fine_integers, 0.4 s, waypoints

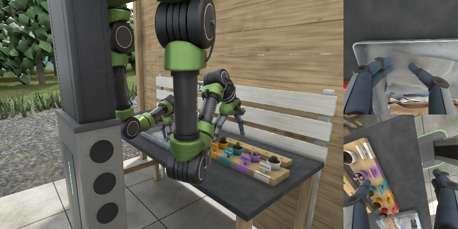R 403 -108 1013, 0 1 -100, -98 20 0, 126, tips 0 -75 145, 12 74 146, -12 74 146. L 445 387 846, 0 -3 -100, 12 99 -3, 32, tips 0 25 146, 12 -24 147, -12 -24 147. Base. Camera -288 -658 1320, 58 78 -25, 80 -60 -1
40327,-10836,101265,-19887,24300,81,12610,0,-7476,14528,1151,7444,14644,-1152,7438,14635,44545,38677,84599,1942,31352,-418,3170,0,2502,14561,1151,-2389,14678,-1152,-2365,14713,0,0,0

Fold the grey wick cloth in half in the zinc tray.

40320,-10831,101268,-19887,24299,80,12610,0,-7483,14522,1152,7434,14651,-1152,7428,14642,44134,38759,82024,1833,31380,-526,3171,0,2510,14557,1151,-2401,14672,-1152,-2377,14708,-2,22,0
